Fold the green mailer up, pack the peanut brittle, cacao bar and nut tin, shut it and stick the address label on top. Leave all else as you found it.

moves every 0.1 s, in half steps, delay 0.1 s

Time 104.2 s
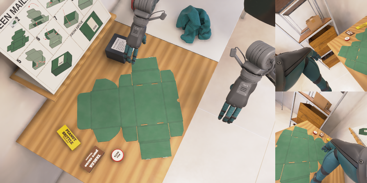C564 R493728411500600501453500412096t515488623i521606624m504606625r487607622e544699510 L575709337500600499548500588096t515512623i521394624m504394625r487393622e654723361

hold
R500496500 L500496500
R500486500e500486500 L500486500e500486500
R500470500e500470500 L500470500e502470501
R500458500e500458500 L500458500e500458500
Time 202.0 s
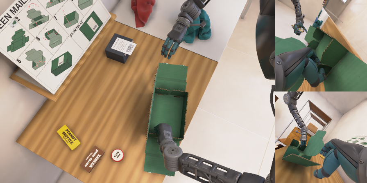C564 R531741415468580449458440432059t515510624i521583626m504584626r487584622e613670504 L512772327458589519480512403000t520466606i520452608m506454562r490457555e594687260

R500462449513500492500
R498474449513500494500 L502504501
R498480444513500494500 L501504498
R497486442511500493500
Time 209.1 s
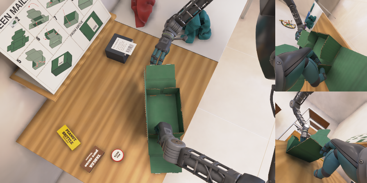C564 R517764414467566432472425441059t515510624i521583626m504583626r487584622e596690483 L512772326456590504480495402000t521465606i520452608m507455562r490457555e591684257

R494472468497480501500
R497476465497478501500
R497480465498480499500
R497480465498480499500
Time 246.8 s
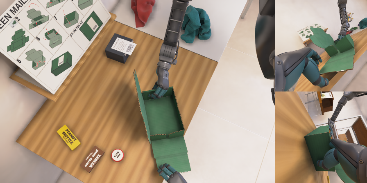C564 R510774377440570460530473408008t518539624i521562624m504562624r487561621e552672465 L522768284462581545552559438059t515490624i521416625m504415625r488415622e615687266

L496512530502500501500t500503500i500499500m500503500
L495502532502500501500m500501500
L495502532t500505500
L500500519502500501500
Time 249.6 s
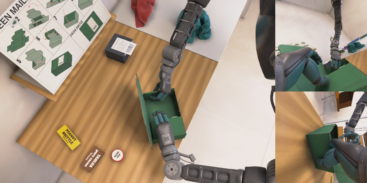C564 R511773377435573481532504405003t519544623i521562624m505561624r488559620e573687472 L516751336481567572517574435053t516485624i521417625m504417625r488416622e602694270

L502512505t500504501
Lt500505501
L503500497t500506500
L507480479t500506500
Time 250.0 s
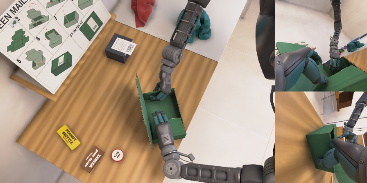C564 R511773377435573481531504405003t519544623i521562624m505561624r488559620e573687472 L516754337481567572517574435053t516485625i521417625m504417625r488416622e601695272

L510460457t499507500
L511450443500498500500t499507500
L511450436500496500500t499506500e528464461
L514458427500488500500e535462465
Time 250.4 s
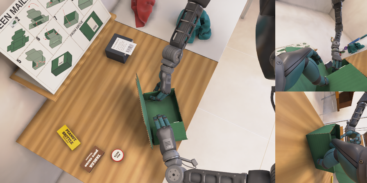C564 R511773377435573481531504405003t519544623i521562624m505561624r488559620e573687472 L517747329481567571518574435058t516489625i521417625m504417625r488416622e605691267

L516468415500482500500e547464474
L519482407496478499500t500500499e552468484
L520492403495474496500t500497500e550468490
L525502403493472496500e548468495
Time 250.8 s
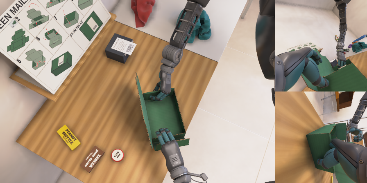C564 R511773377435573481532504405003t519544623i521563624m505561624r488559620e573687472 L519740311473568568525573436062t515493624i521417625m504417625r488416622e614683261

L526512405491474495500t500497500
L521536419492480497500
L518560434498484499500
L514580460502490501500
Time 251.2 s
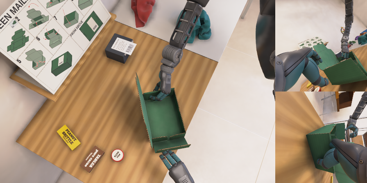C564 R511773377435573481532503405003t519544623i521562624m505561624r488559620e572686472 L523743291463573558539569438058t515490624i521417625m504417625r488416622e622679261

L511590480503498503500e455542521
L504584499505500504500e449542519
L502570507503500503500
L503542510502500501500
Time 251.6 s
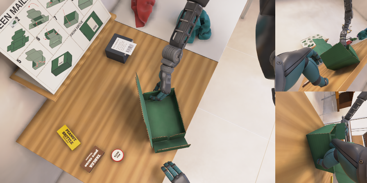C564 R511773377435573481532504405003t519544623i521562624m505561624r488559620e572686472 L525760285459570559540571442058t515490624i521417625m504417625r488416622e614687266

hold
hold
hold
hold
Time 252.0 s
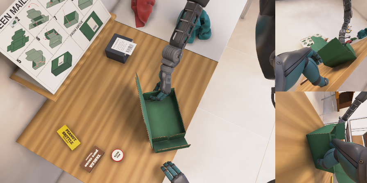C564 R511773377434573481532504405003t519544623i521563624m505561624r488559620e572687472 L525765286459569560539572443058t515490624i521417625m504417625r488416622e611690268

hold
L500500500
hold
L500502500
hold
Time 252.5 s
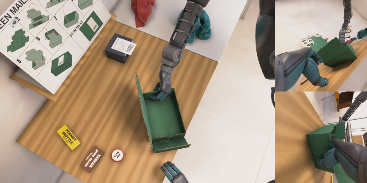C564 R511773377434573481532504405003t519544623i521563624m505561624r488559620e572687472 L524765286459569559539572443058t515490624i521417625m504417625r488416622e610690268

hold
L502500501
L502500511502504501500
L502504532503508503500
L500506551505512504500
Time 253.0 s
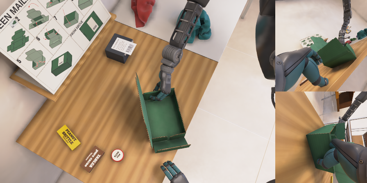C564 R511773377434573481532504405003t519544623i521562624m505561624r488559620e572687472 L524765287460569560539572443058t515490624i521417625m504417625r488416622e610691268

L498504556507516504500
L496498554507520504500
L492494554508522503500
L488490553508524503500e463506498
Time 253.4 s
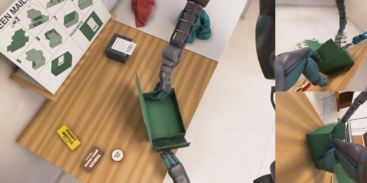C564 R511773377434573481532504405003t519544623i521563624m505561624r488559620e572687472 L524766298465565567530576442058t515490624i521417625m504417625r488416622e606693271

L489488551508524503500i501499501
L490488547506522502500
L490488547506520502500
L491488544504516501500
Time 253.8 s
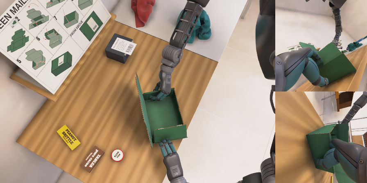C564 R511773377434573481532504405003t519544623i521563624m505561624r488559620e572686472 L522763309476561576518579442058t515490624i521417626m504417625r488416622e599695271

L495488540502512501500
L496490537498510499500
L497492533496508499500
L496494530496506499500
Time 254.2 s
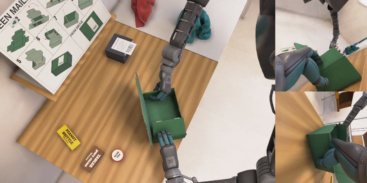C564 R511773377434573481532504405003t519544623i521563624m505561624r488559620e572686472 L521760318483560578512580441058t515490624i521416626m504417625r488416622e596696272

L498494531498506499500
L498494525498506499500
L500498513
hold
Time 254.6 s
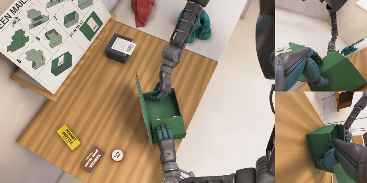C564 R511773377434573481532504405003t519544623i521563624m505561624r488559620e572686472 L520759324487562578509579439059t515491624i521416626m504417625r488416622e596696273

hold
L501502503498500499500i500505499m500506500r500506500
L501504503494500498500t500493500i499502499m500501500r500505500
L501506503489500496500t500491500i499502500m500502500e505490485
L501508503484500497500t500489500i500501500m500502500r500503500
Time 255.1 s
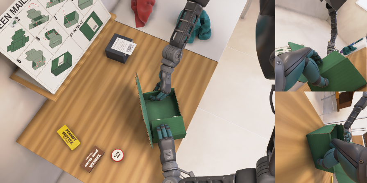C564 R511773377434573481532504405003t519544623i521562624m505561624r488559620e572686472 L520759324488564576510577437056t515491624i521420625m504419625r488420622e596696272

L503510503482500498500i500502500
L502510505482500496500i500503500m500504500r500503500
L503508503480500495500t500493500i500503500m500504500r500503500
L501510503480500495500i500503500m500505499
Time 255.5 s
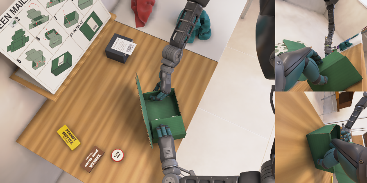C564 R511773377435573481532504405003t519544623i521562624m505561624r488559620e573687472 L520761324489573567512568428049t515484624i521421625m504419625r488423622e598693269

L502512505474500495500t500494499r500503500
L501512509468500493500t500494499i500503500m500506499r500503500
L501512511466500495500i500504500
L501514511466500495500r500502499
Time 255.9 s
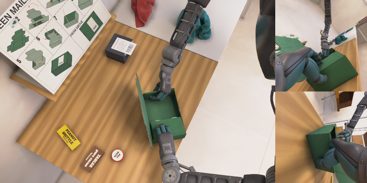C564 R511773377435573481531504405003t519544623i521562624m505561624r488559620e573687472 L520763324492585552514553416042t515479624i521423625m504422625r488426622e599690264

L501516511465500492500t500496499i500503499m500504500r500502499e479476468
L500518513465500492500t501495500e470476469
L500518513464500494500i500502500
L502518511466500495500
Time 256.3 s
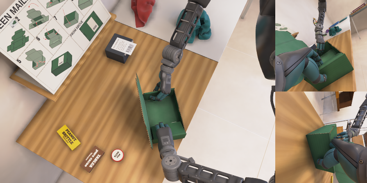C564 R511773377435573481531504405003t519544623i521562624m505561624r488559620e573687472 L520766324495596528515529405036t515478624i521427625m504426625r488429621e595685257

L502518511467500493500t500494499
L502522511467500493500t500492499i500503500m500502501
L501524511467500493500t501491498i500504499m500502500
L501526509468500493500t501490498i500504499m500503500
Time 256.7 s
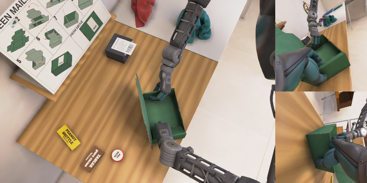C564 R511773377434573481531504405003t519544623i521562624m505561624r488559620e573687472 L520770325499600503516503401036t515478624i521427625m504427625r488429621e588683255

L499518508480500495500t501492499i500502500m500501500
L502508507492500497500t500495500i500499501m500501500
Lt500497500i500498501r500499500
Lt500497500i500498500
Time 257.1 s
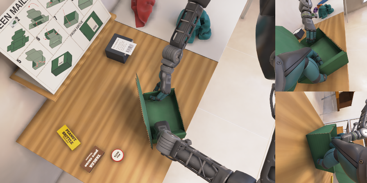C564 R511773377435573481531504405003t519544623i521562624m505561624r488559620e573687472 L520773325502599488516488402033t515478624i521430625m504429625r488429621e584685258

Lt500494499i500500499
L502504501t501483496i500506499m500503499r500501500
L505506498t502480495i500509499m500504499
L506508496t502479495i500509499m500505499r500502500
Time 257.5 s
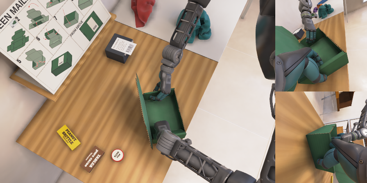C564 R511773377434573481531504405003t519544623i521562624m505561624r488559620e573687472 L520773325502599488516488402034t515478624i521429625m504429625r488428621e584685258

L505508498t502481495i500509498m500505499
L504510499502500501500t502482495i500508498m500505499r500502500
L503512499504500501500t502482495i499508498m500505499r500502500
L503514499504500499500t502482494i499508498m500504499r500502500
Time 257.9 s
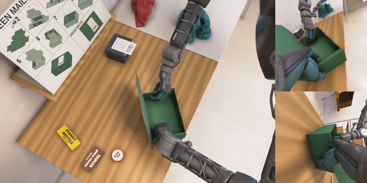C564 R511773377435573481531504405003t519544623i521562624m505561624r488559620e573687472 L520774323501599488516488402018t515469623i521436624m504435624r488430621e585685257

L504514499t502482494i500507498m500504499r500502500
L503512503t502482493i500506498m500504499r500502500
L503510503t502482494i500505499r500502500
L502508505t502482494i500506499m500503500r500503500
